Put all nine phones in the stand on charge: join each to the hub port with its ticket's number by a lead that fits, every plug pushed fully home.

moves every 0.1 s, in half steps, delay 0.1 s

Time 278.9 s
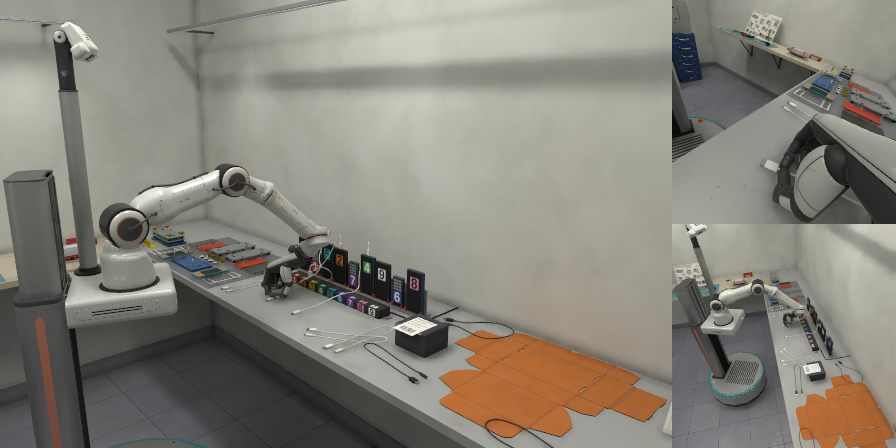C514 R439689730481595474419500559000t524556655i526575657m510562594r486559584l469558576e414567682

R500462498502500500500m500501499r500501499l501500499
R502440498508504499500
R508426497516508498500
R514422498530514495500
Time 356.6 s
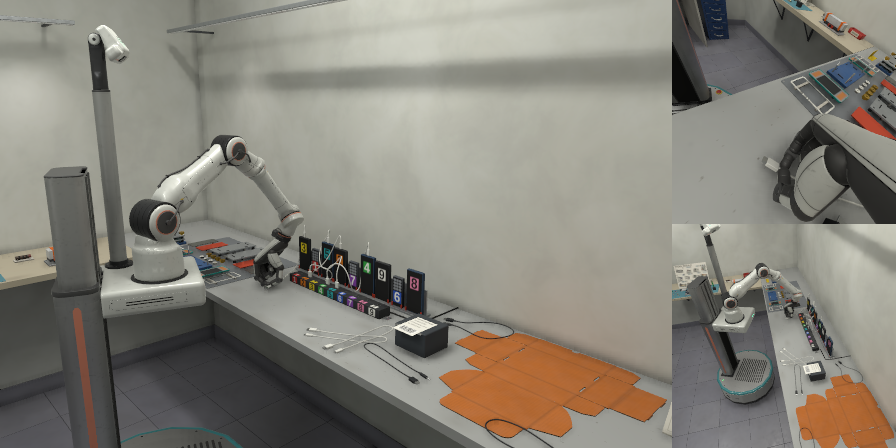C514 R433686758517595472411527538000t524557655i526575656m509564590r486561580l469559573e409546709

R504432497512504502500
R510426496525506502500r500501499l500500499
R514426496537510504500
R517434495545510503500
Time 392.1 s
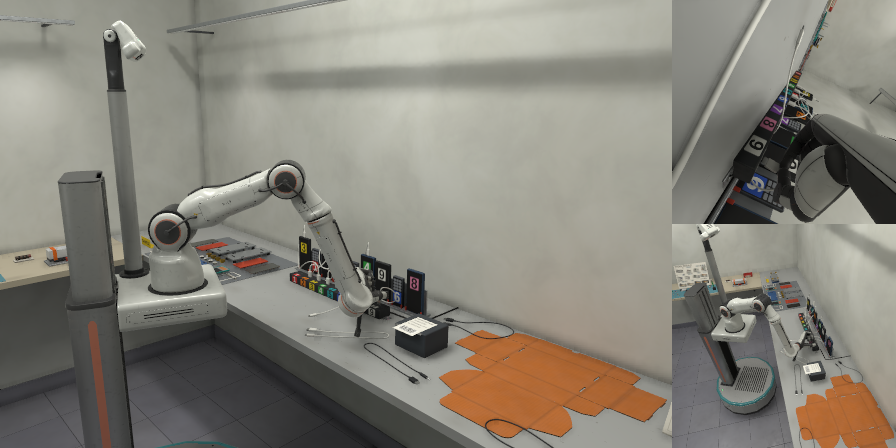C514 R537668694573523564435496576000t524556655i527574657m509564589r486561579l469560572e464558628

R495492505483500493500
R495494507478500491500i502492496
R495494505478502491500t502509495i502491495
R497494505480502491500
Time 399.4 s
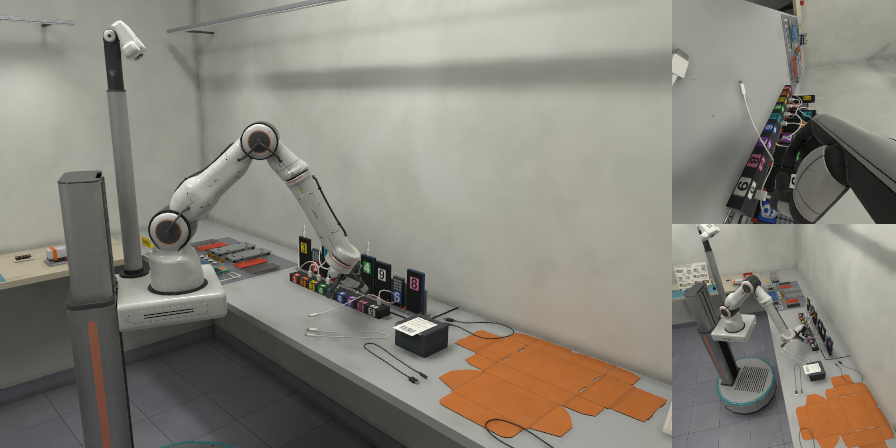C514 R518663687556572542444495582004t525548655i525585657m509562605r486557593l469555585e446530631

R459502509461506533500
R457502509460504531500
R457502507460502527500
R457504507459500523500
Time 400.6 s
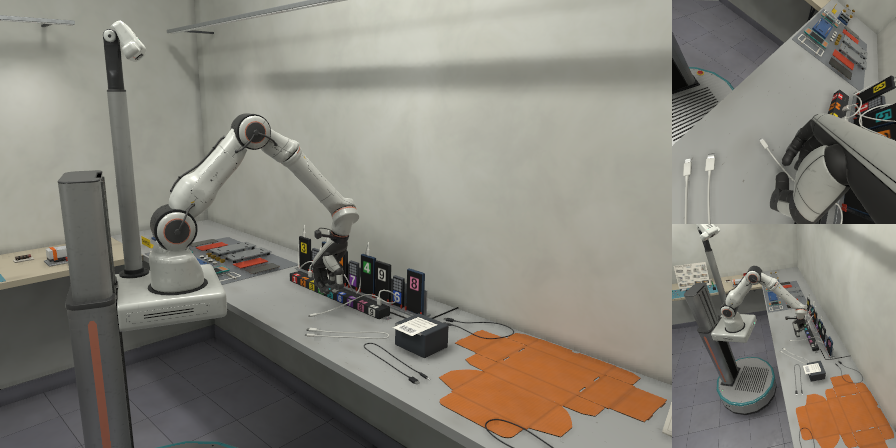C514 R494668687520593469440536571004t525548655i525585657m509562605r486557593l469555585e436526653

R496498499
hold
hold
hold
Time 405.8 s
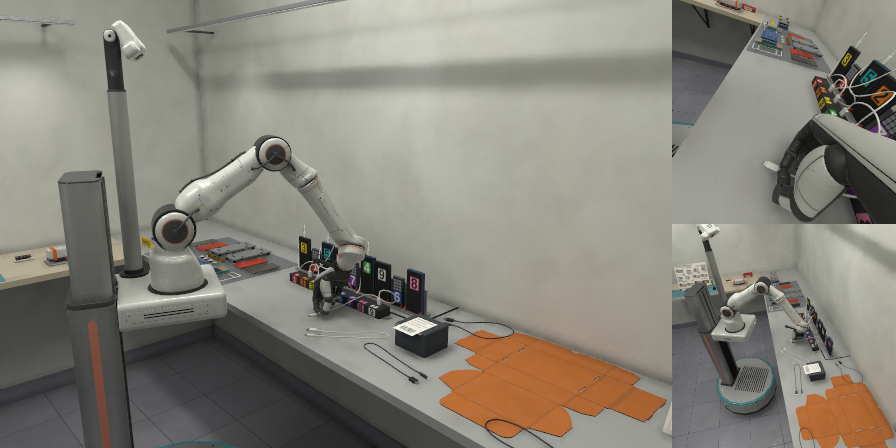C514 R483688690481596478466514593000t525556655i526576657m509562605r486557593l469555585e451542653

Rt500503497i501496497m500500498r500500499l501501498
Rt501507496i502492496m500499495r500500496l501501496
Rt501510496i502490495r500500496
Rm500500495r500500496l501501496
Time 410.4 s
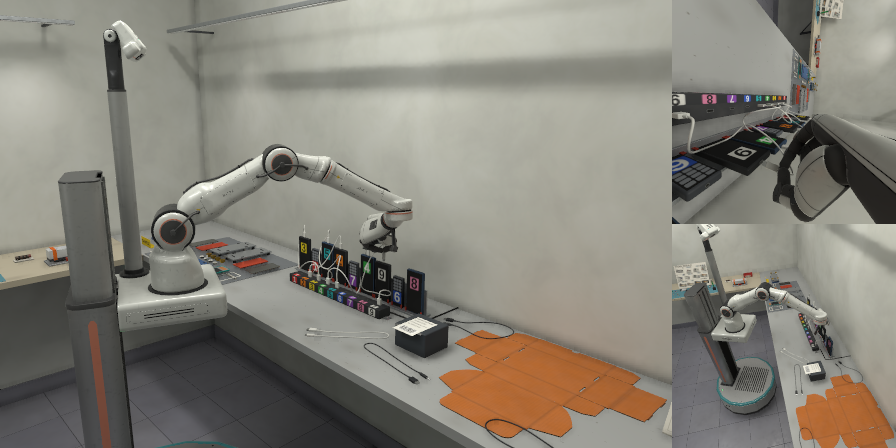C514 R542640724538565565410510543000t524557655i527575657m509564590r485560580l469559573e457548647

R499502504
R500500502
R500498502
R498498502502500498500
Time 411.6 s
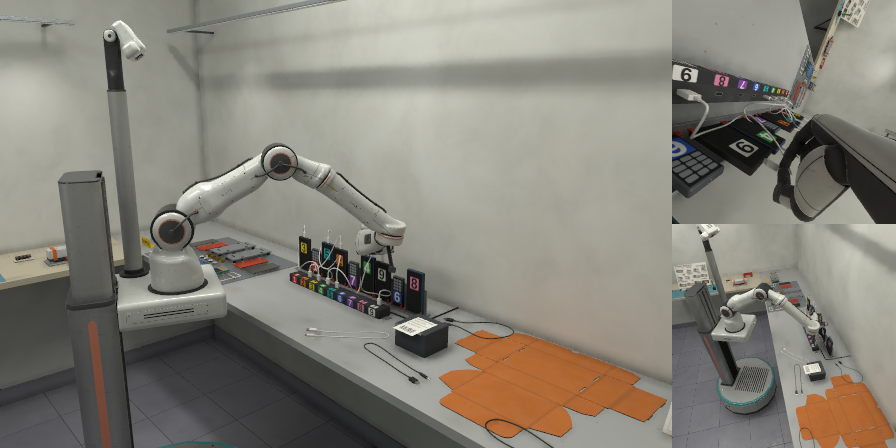C514 R540640723545536582411515543000t524557655i527574657m509564589r485560580l469559573e458547642

R504506489521498515500
R502508489521498515500
R501508492514498510500
R499506496
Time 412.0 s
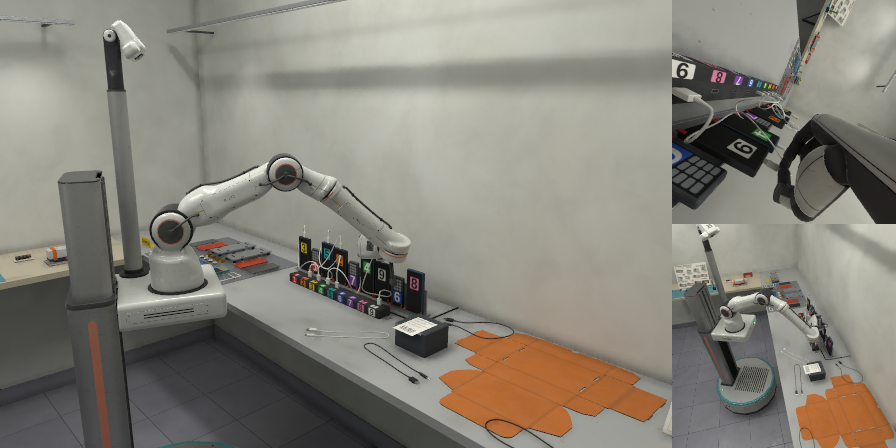C514 R541640721542526587410501544000t524557655i527574657m509564589r485560580l469559573e462555639

R498506498500500502500
hold
hold
R498500500500500500500
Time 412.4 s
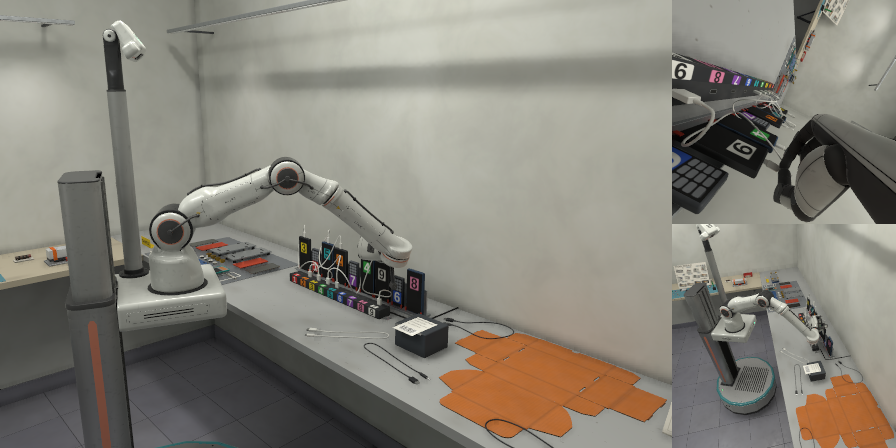C514 R541640721542524587410498544000t523557655i527574657m509564589r485560580l469559573e463557639

R498496500
R498490500
R498486498500502498500
R498488502489504498500
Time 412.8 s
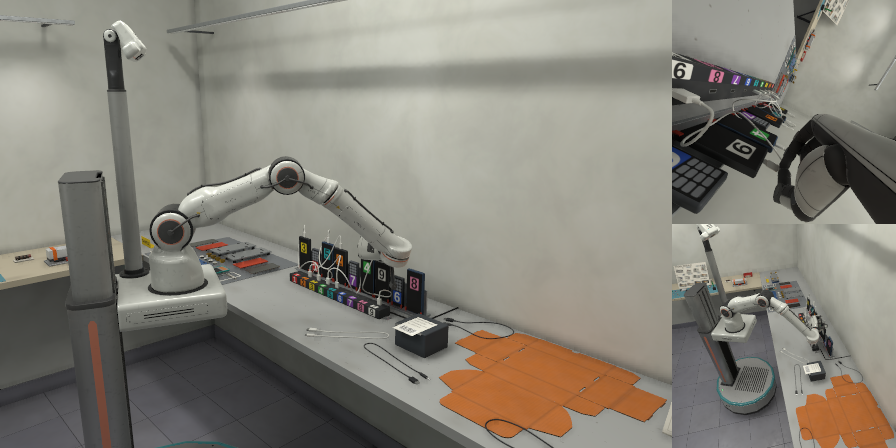C514 R541639721542524587410498544000t523557655i527574657m509564589r485560580l469559573e463556639

R499492504480506499500
R501492506477506498500
R501492504479506497500
R499494504484504499500
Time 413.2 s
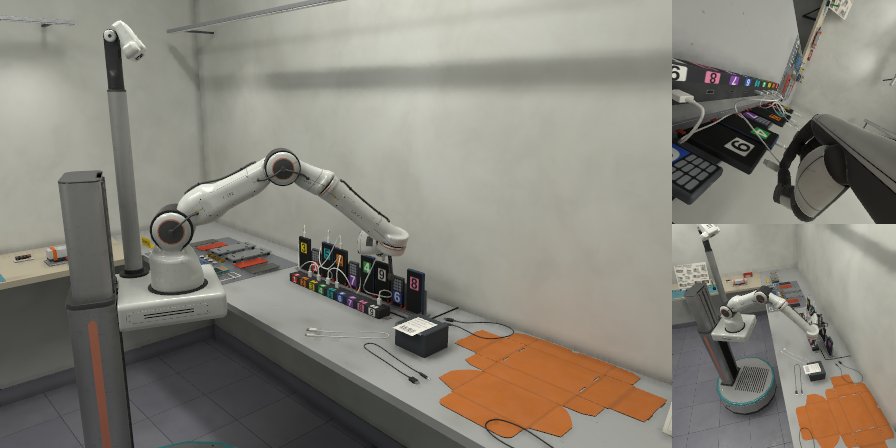C514 R542638721546533583412505547000t523557655i527574657m509564589r485560580l469559573e459549640

R498496502490502500500
R498498500496502501500
hold
R498498498
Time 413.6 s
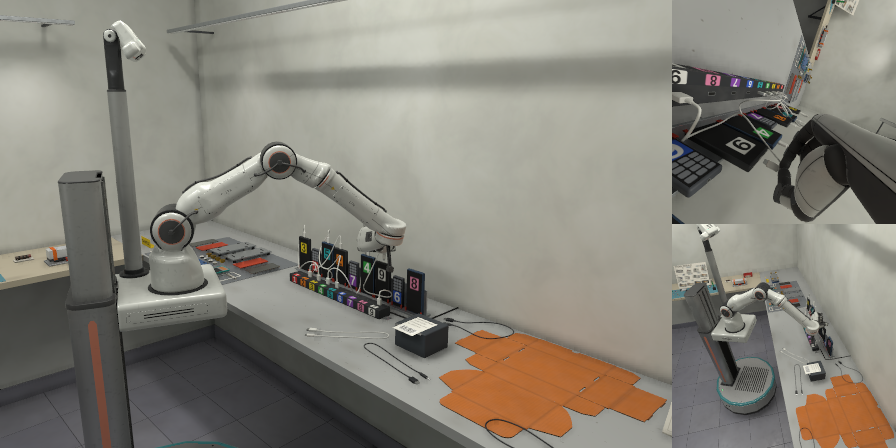C514 R542638722548539579413509548000t523557655i527574657m509564589r485560580l469559573e457546641

hold
hold
R498488498502508502500
R497480496503516504500
R495474497505522503500
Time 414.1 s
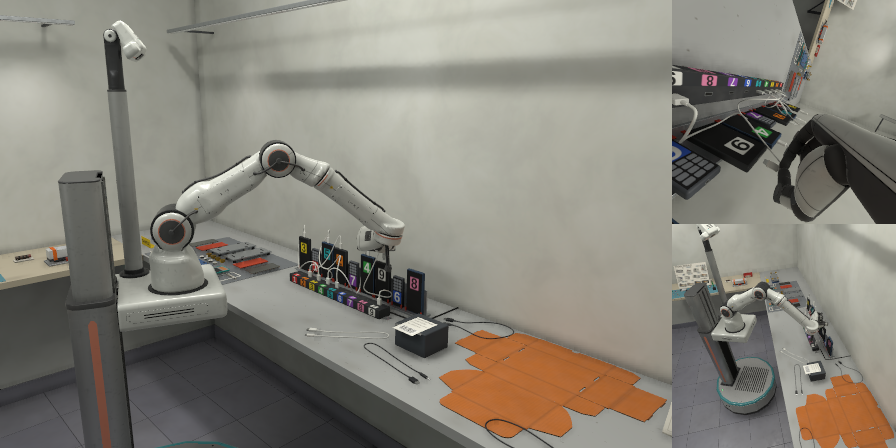C514 R542637722551539577415508552000t523557655i527574657m509564590r485560580l469559573e456545641

R496478499505526505500
R498482498505528505500
R497484496507530507500
R495488497507532507500
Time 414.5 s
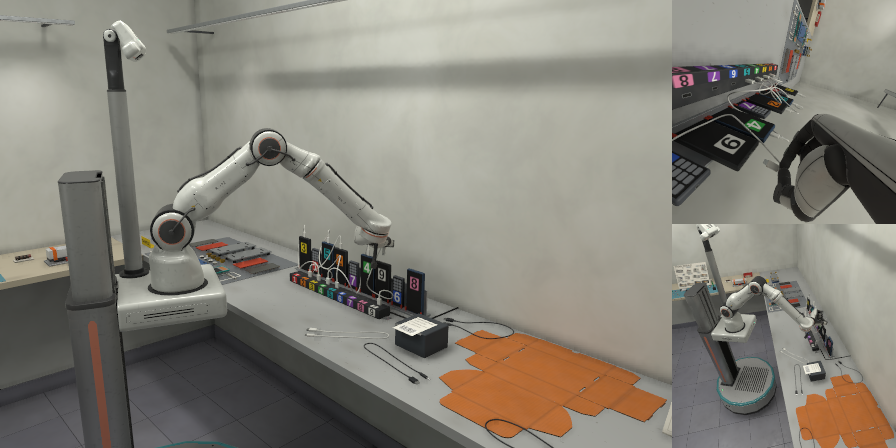C514 R542633721563539567427503568000t523557655i527574657m509564589r485560580l469559573e450536641

R496492499507534507500
R498496498507534507500
R497500496505534505500
R498504498505534505500
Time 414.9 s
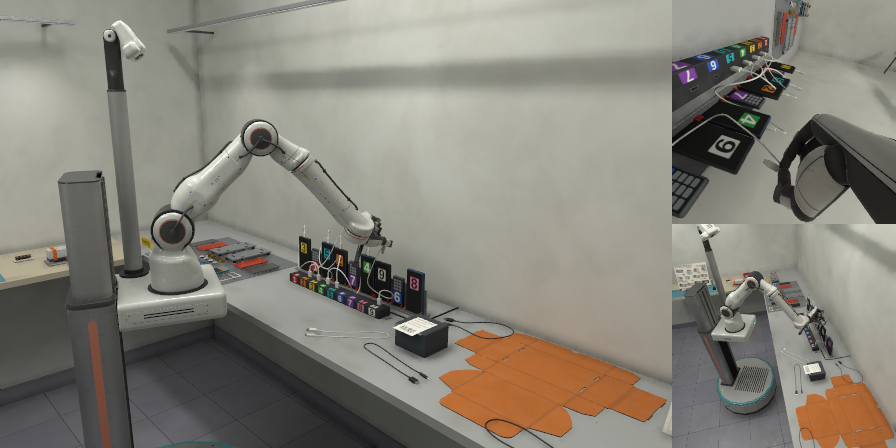C514 R543632720576540551447495584000t523557655i527574657m509564589r485560580l469559573e444530642

R498508498507532505500
R498512498507530505500
R498514498505526505500
R498514500505522503500
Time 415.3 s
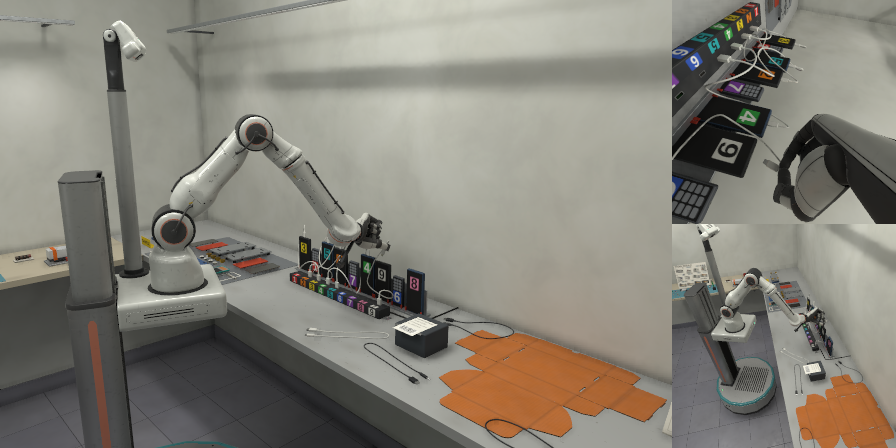C514 R543634718584542533468489594000t523557655i527574657m509564589r485560580l469559573e440526645

R500514498503516504500
R498510498502510502500
R500502498502506500500
hold
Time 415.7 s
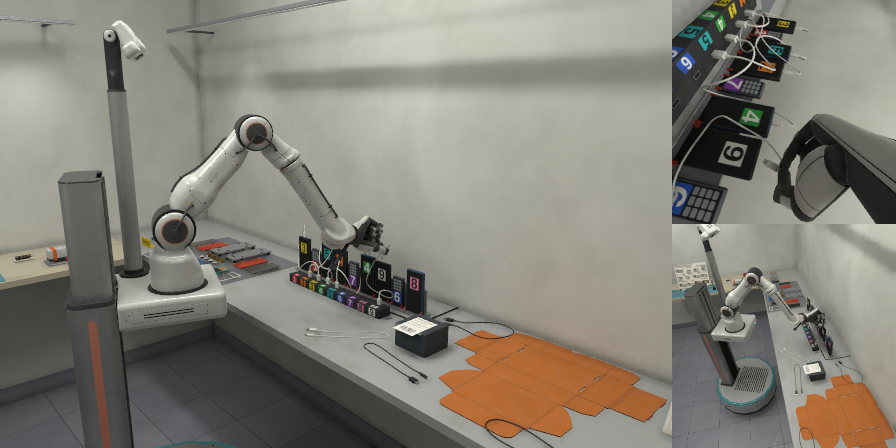C514 R544637718586544525479487597000t523557655i527574657m509564589r485560580l469559573e439526648

hold
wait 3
R500506502
R503512506
R505512507
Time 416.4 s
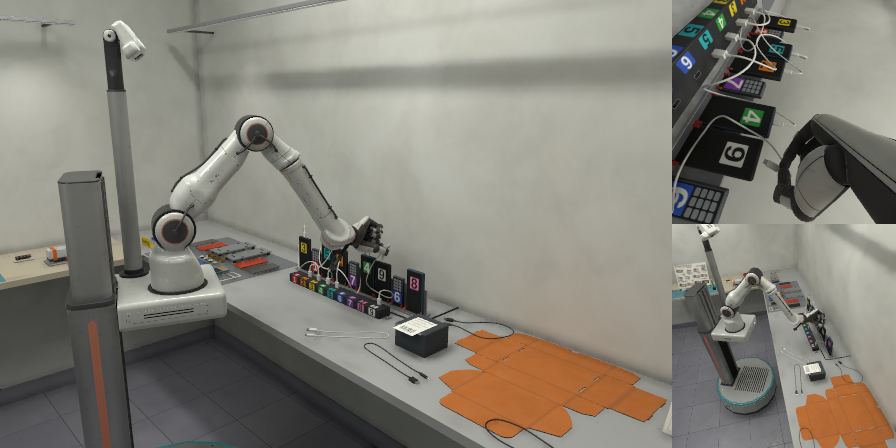C514 R544639718587544524479487597000t523557655i527574657m509564589r485560580l469559573e439527648

R505506505
R503504504
R503506504
R504504501
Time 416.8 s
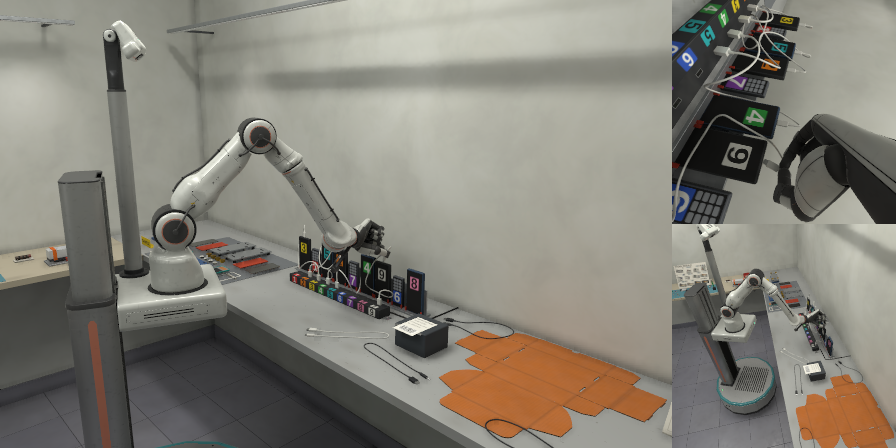C514 R545641720587544524479487597000t523557655i527574657m509564589r485560580l469559573e441529650

R504500499
R504498497
R502498498502500498500
R495500497504502489500
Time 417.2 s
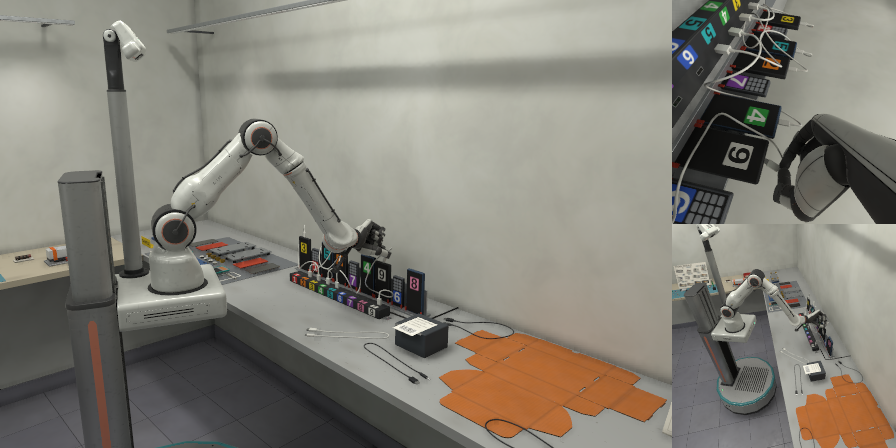C514 R546641720587544524479487597000t524557655i527574657m509564589r485560580l469559573e442530650

R489502496507506479500
R485504494510508472500
R485506494509506470500
R485506494509506470500
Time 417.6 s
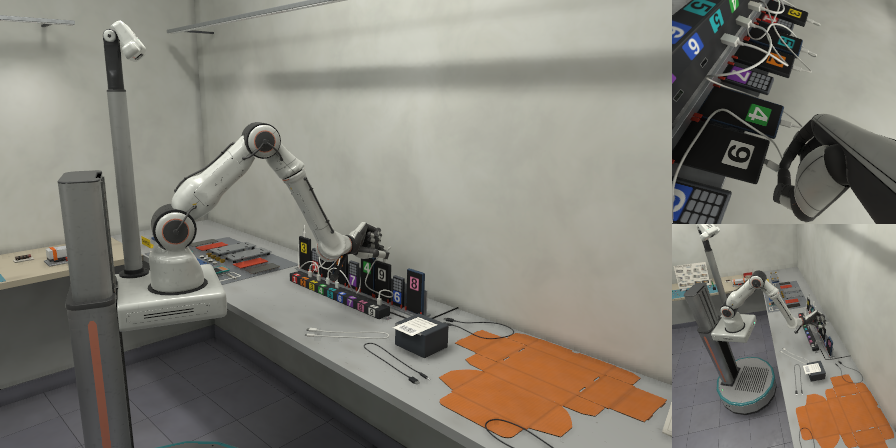C514 R545640719593529523481484597000t524557655i527574657m509564589r485560580l469559573e444532652

R485506496506506473500
R488508498497504478500
R490508502487502482500
R490508504483502484500
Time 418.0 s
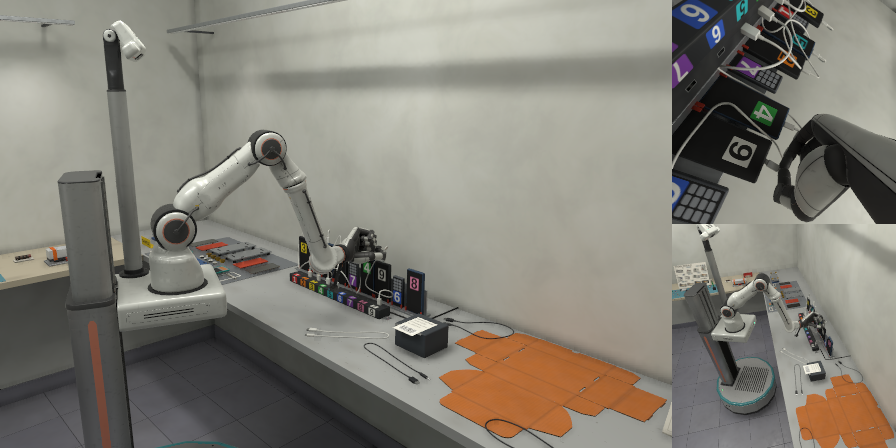C514 R543640719597511520481487597000t523557655i527574657m509564589r485560580l469559573e447538655

R490508504484500488500
R492508501489500494500
hold
R496506501
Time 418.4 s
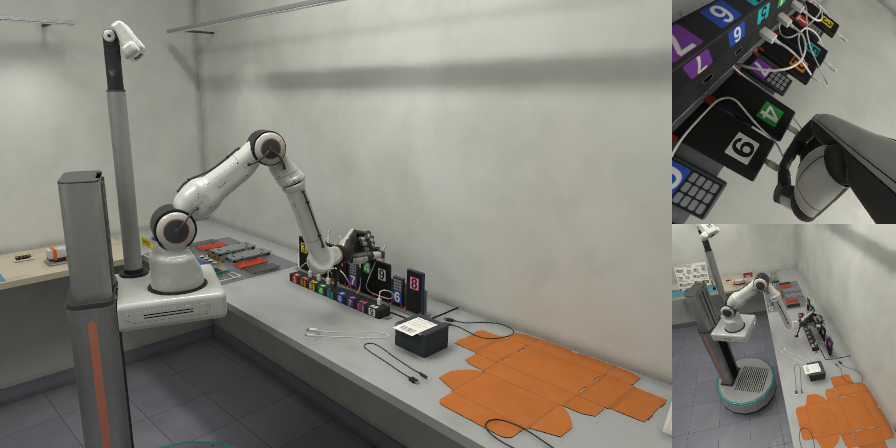C514 R542640720598505520480497598000t523557655i527574657m509564589r485560580l469559573e447538656

hold
hold
R498508500496506511500
R498512500493510521500
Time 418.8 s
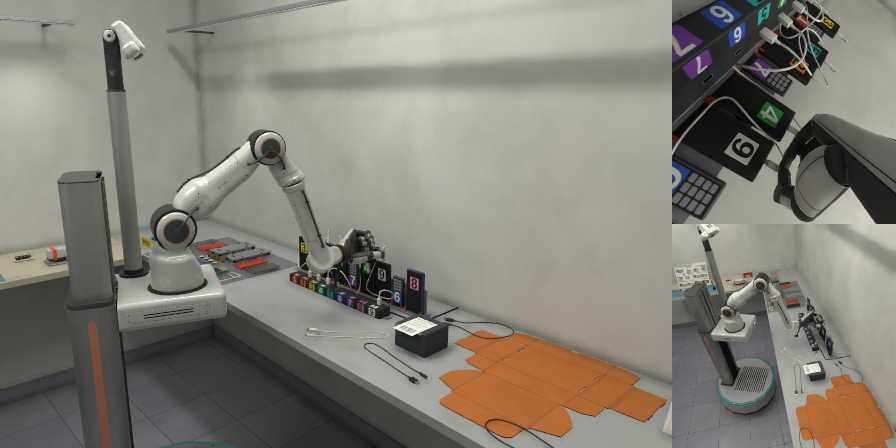C514 R542640720598506519481498598000t523557655i527574657m509564589r485560580l469559573e447538657

R496516499495510517500
R496520499497508509500
R496526499
R496522499
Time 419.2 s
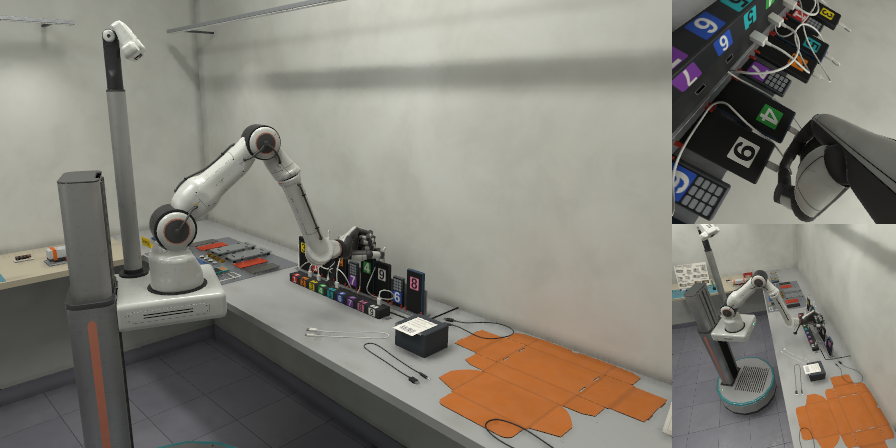C514 R542642720598516513487499599000t523557655i527574657m509564589r485560580l469559573e443534657

R496522499
hold
R496516499
R496510499
R496504499
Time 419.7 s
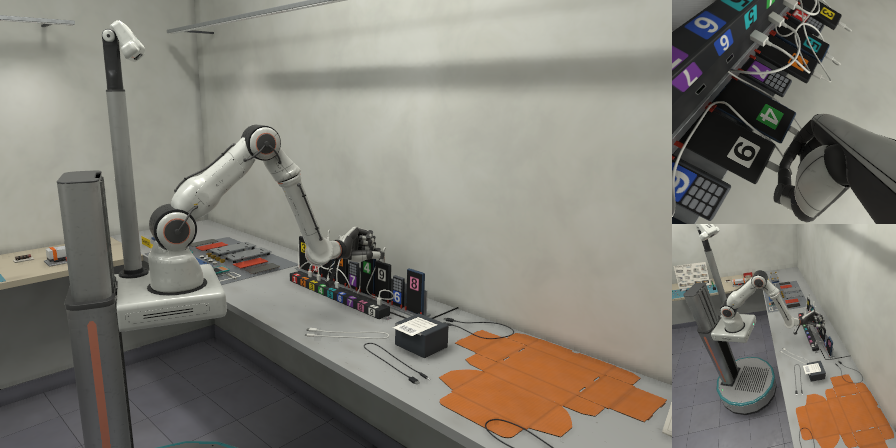C514 R542642720598516513487498599000t523557655i527574657m509564589r485560580l469559573e443534658

R496500499500502500500
R496498499
hold
hold
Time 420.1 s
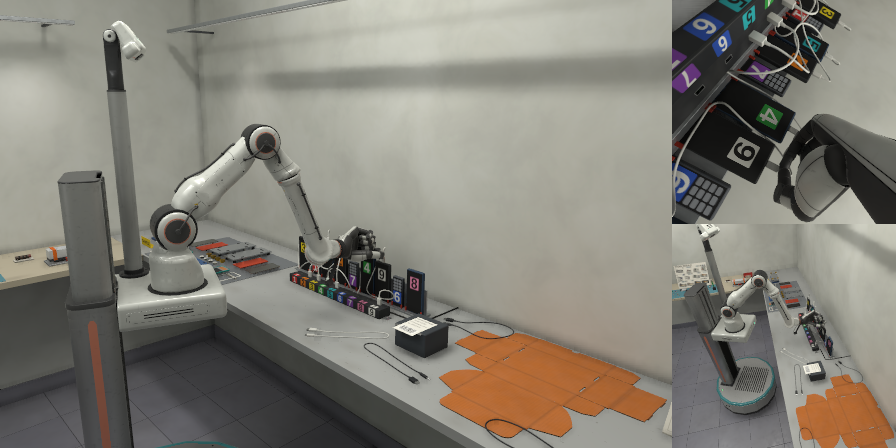C514 R542641720598516513487498599000t523557655i527574657m509564589r485560580l469559573e442534658

Rt502508495i501492495m500500501r500501500
Rt502502497i500499497m500498505r500498503l500500503
Rt501495499i499507499m500500508r500497509l502496507
Rt501492500i499510500m500499509r500497512l501498506
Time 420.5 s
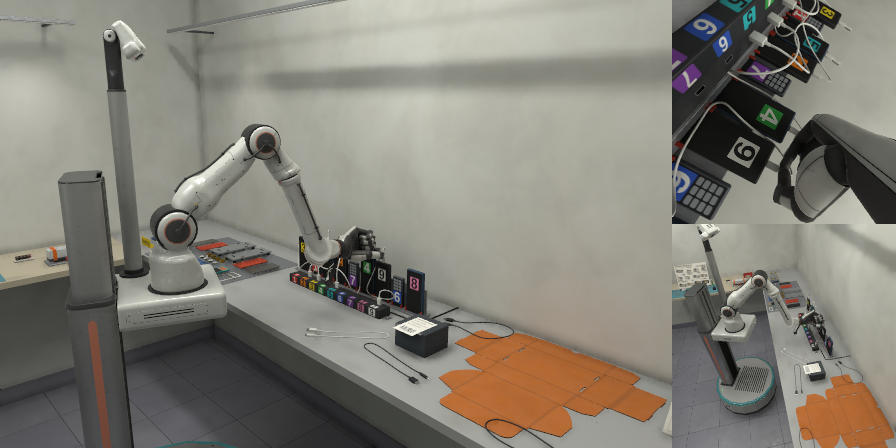C514 R542642720598516513487499599000t524556654i527575656m509562593r486559582l469559575e442534658

Ri498511501l500499504
R500498500i499508501m500500503r500501504l500500502
Ri499506501m500500503r500500502l500500502
Rm500500503l500500502
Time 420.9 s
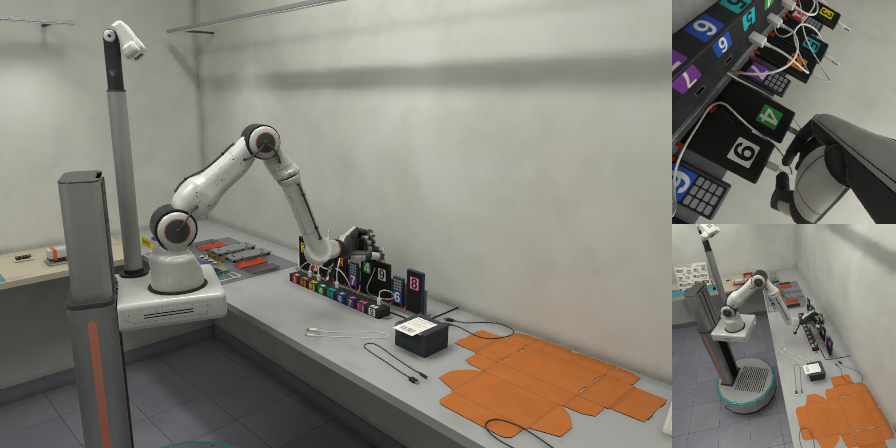C514 R541641720598516513487498599004t524549655i525585656m509562600r486557593l469556581e442534657

R498498500m499500503r500500501l500500502
R494496501m499500503l501500502
R490494500
R484490499i500501500l501499501
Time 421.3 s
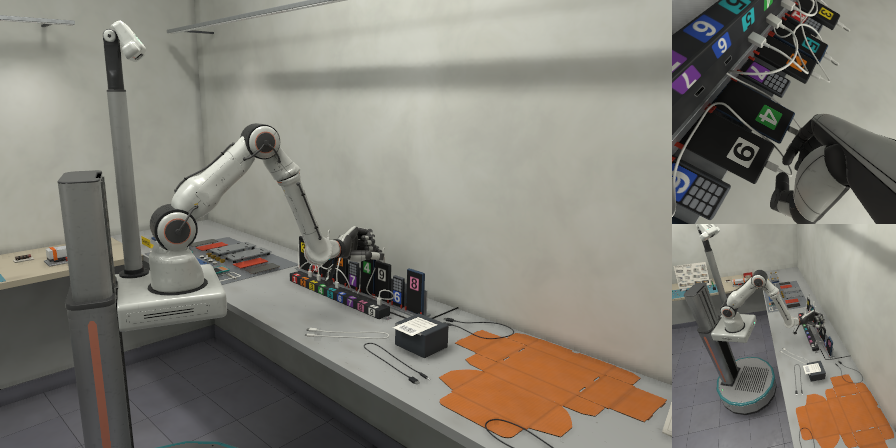C514 R541641720598516513487498599005t524548655i525587657m509562604r486557594l469556583e442534657

R473480494i500499500l500499501
R456468491500500502500i500497500
R446466480502502514500
R448478464507502531500
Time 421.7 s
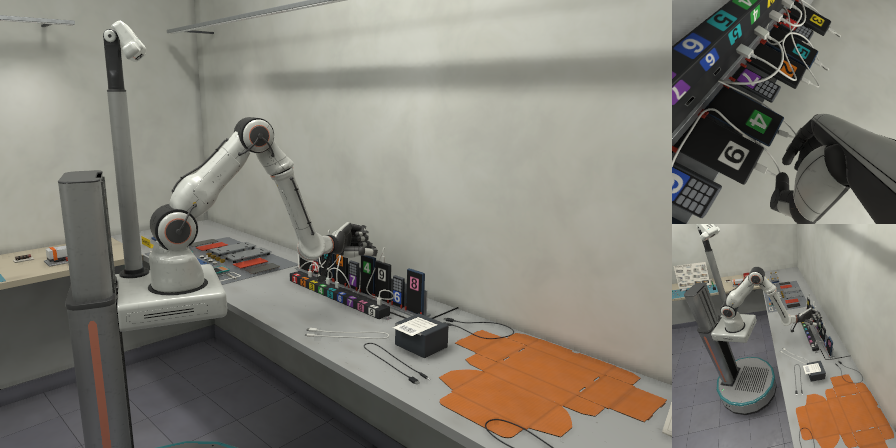C514 R534637719597518513487498599005t524548655i525586657m509561605r486557594l469555584e438529656

R456494450511504545500
R462510441512506551500
R464520437510508551500
R463526433510508551500
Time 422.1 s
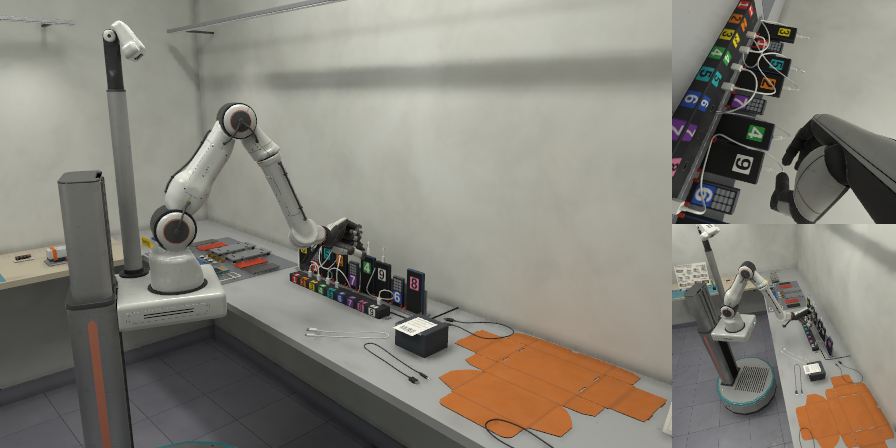C514 R523638708587547512493487599004t524548655i525586657m509561605r486557594l469555584e427518648

R462530427510510549500
R462534423508512549500
R457538422506512550500i501499500
R457540420506512548500
